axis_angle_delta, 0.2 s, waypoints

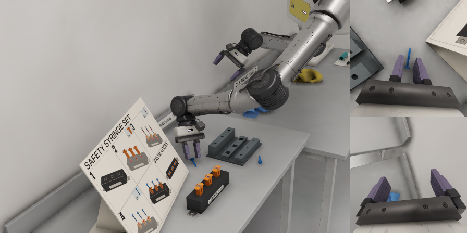R 314 -238 151, 67 0 -74, 58 -62 52, 94. L 525 246 29, -7 47 -88, 99 16 0, 25. Base. Camera 682 1614 837, -7 -90 -43, -99 10 -5

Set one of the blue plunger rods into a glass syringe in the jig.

right position: 0.0 0.0 -0.1
left position: 0.0 0.0 -0.6; rotation: 0.00 -0.45 -0.89 0.2; gripper: 2.2
base: 0.0 0.0 0.0
